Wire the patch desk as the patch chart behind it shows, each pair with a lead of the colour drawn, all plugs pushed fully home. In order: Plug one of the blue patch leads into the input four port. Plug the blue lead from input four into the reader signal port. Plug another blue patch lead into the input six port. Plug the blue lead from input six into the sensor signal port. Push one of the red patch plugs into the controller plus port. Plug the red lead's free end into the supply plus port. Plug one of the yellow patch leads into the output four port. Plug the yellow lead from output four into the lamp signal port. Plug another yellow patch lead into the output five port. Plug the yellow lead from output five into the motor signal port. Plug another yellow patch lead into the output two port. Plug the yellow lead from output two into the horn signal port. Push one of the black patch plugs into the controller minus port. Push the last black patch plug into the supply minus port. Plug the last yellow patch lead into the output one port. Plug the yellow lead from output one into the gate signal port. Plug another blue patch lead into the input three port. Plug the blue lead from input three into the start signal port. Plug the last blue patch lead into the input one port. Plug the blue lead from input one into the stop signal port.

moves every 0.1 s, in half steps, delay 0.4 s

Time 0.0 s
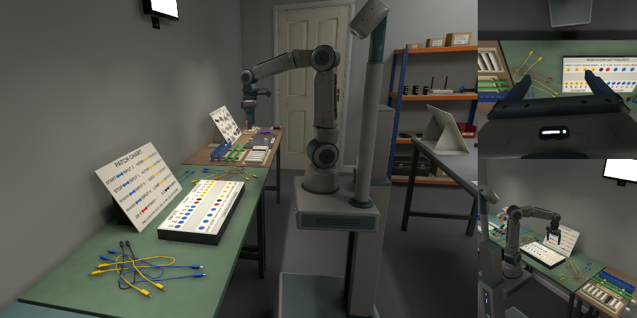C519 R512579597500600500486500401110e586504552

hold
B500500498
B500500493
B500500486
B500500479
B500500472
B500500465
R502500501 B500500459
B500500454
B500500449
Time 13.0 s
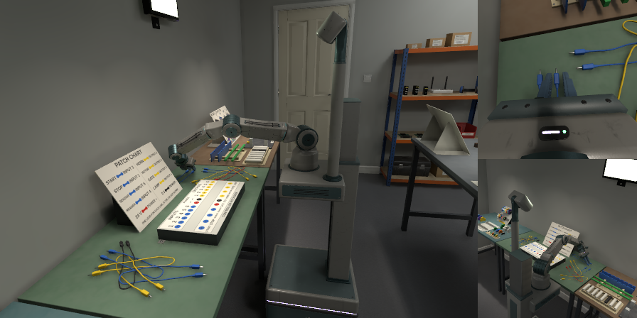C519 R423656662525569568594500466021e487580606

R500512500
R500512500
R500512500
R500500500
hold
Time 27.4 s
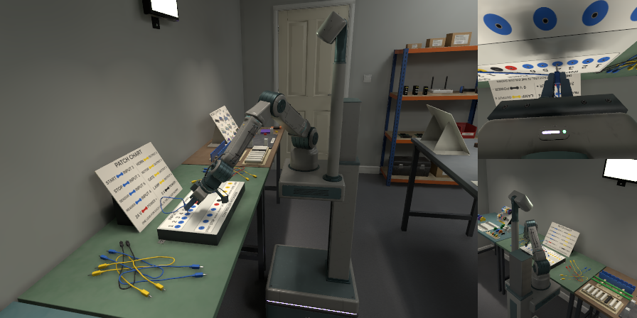C519 R441643514433572516477500403011e532546550

R500528500
R498502499501500498500
hold
R500502500499500497500
hold
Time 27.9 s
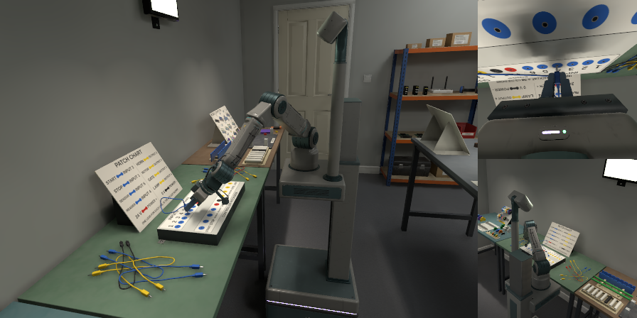C519 R440643514431571516477500403011e533547549

hold
hold
R502502501499500497500
R502504501
R504506502
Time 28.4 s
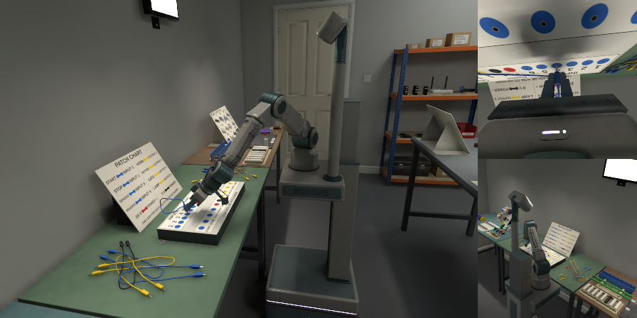C519 R440643514432572516477500403011e533546549

hold
hold
R502508501
R503508504
R504508502
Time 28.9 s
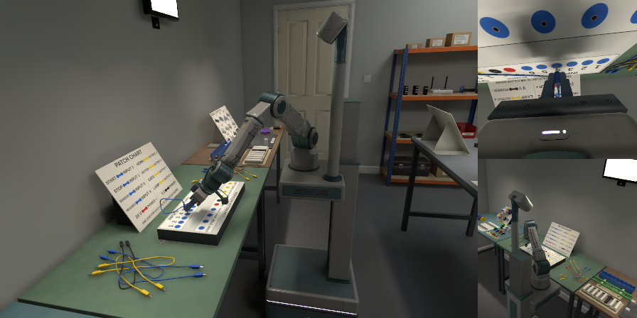C519 R440643514432572515477499403011e533546549

hold
R504506500
R503508499
R500508500
hold
R499506502
hold
R500508504
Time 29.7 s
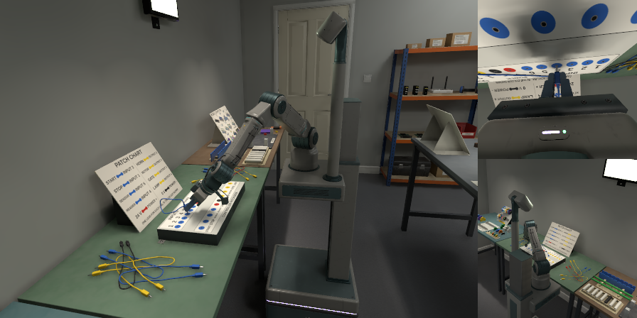C519 R440643514432572515477499403011e533546549

hold
R502506505
hold
R504508505
hold
R505508503
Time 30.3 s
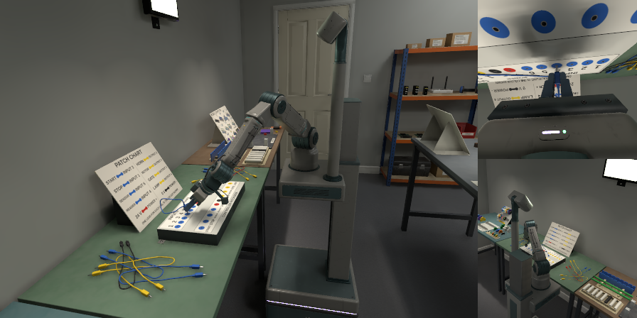C519 R440643514432572515478499403011e533546549

hold
R506506501
R507508499
R505508498
R502508496
hold
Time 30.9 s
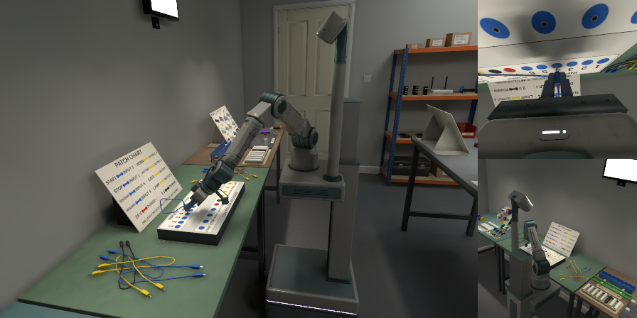C519 R440643514432572515477499403011e533546549

R500506496
R498508495
R496508495
hold
R495506497
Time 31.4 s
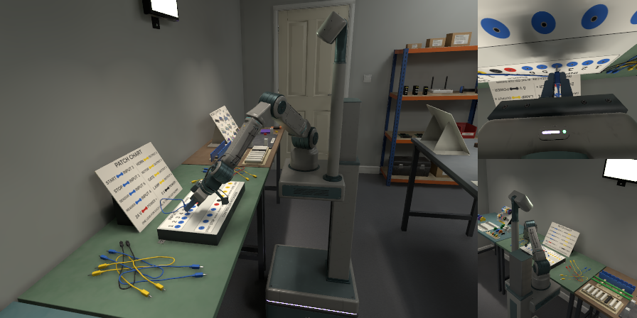C519 R440643514432572516477500403011e533546549

R494506499
R493506501
hold
R500504500
R501504498
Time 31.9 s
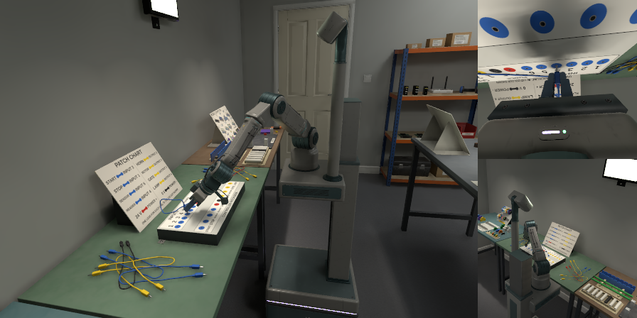C519 R440643514433572516477500403011e532547549

R501506498
R500508500501500498500
R500510500
R500510500
R500512500501500498500
R500514500
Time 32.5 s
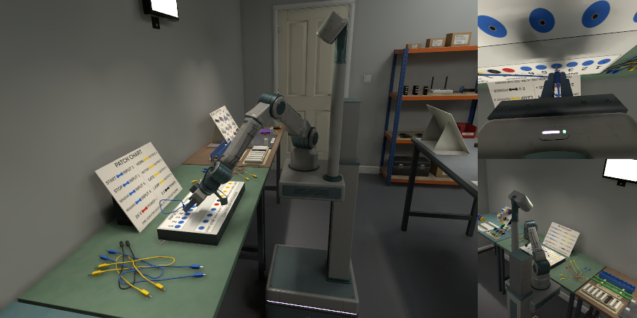C519 R439644514433572516477500403011e532547549

R500514500501500498500
R500516500
R500516500503500499500
hold
R499516502
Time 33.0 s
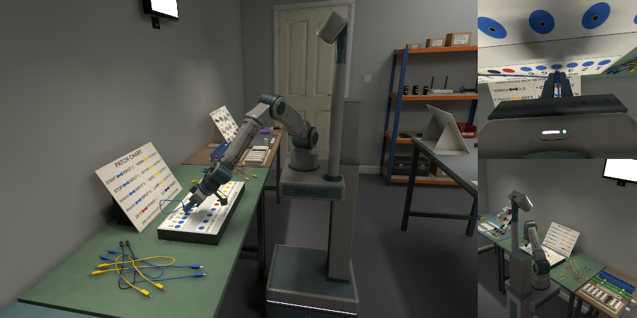C519 R440644514432572516477501403011e532548549

R499514502501502498500
hold
R498514504501500498500
R498512504
R500508504
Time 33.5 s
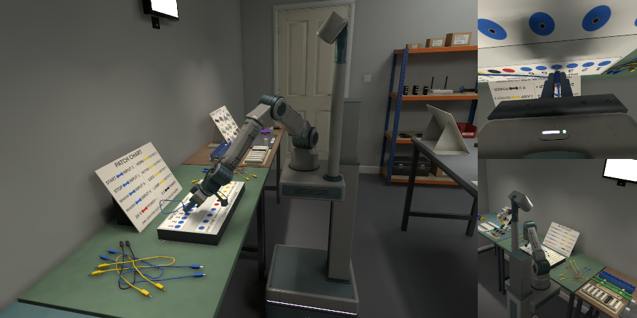C519 R440644514432571518477502403011e532548548

R499508502
hold
hold
hold
R499506502
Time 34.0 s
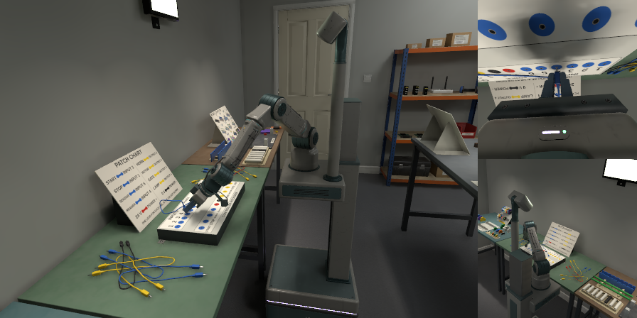C519 R440644514431571518477502403011e533548548

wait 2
R498508499
R497506501
R495506502
R495508504
hold
R495506504
R495506506
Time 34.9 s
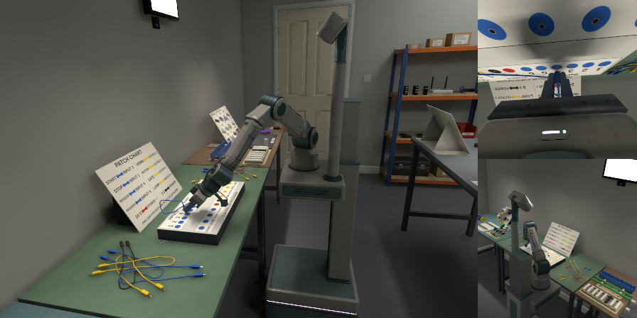C519 R440644514432571518477502403011e532548548

R496506507
R499506506
hold
R501508507
hold
R503506504
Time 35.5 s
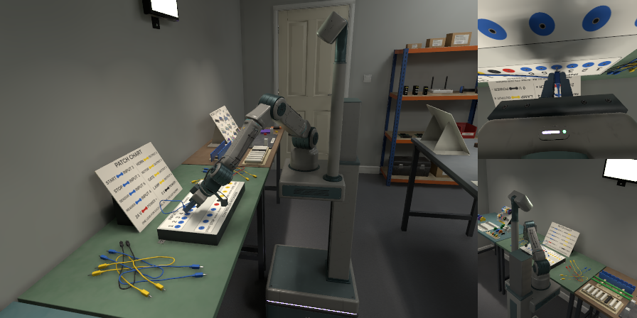C519 R440644514432571517477502403011e532548548

hold
R501508503
R502508501
R500508500
hold
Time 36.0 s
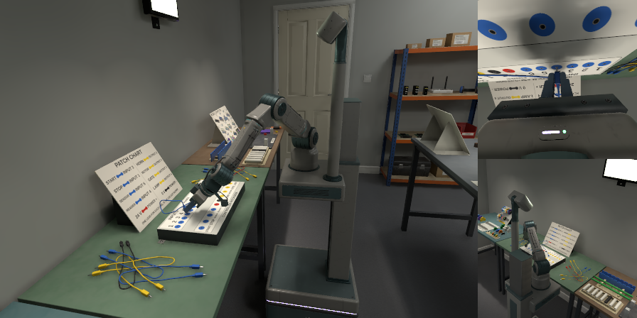C519 R440644514431571517477501403011e533548548

R498508499
R496506498
R494506499
R494508499
hold
R491506500
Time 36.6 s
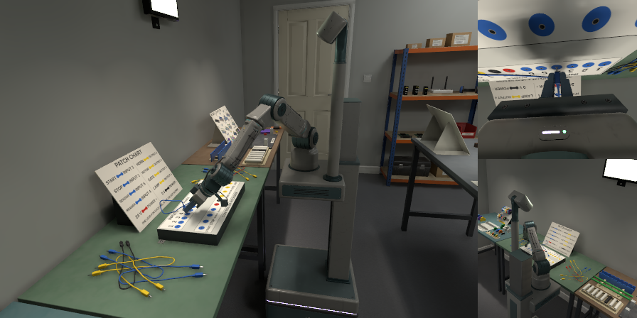C519 R440644514432571518476502403011e532548548

R490506502
R489506503
R491506504499500502500
R490506506
R492506507
